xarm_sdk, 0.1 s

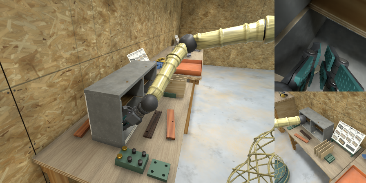R 915 -17 94, 71 2 -71, 4 -100 1, 10. Base. Camera 695 654 632, 16 -90 -42, -99 -17 -1
arm.set_servo_cartesian([915.3, -17.2, 93.8, 179.6, -44.9, 2.3])
arm.set_gripper_position(79)
base.move(0.0, 0.0, 0.0)

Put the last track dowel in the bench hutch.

arm.set_servo_cartesian([915.4, -17.7, 87.4, 179.5, -45.0, 2.3])
arm.set_gripper_position(0)
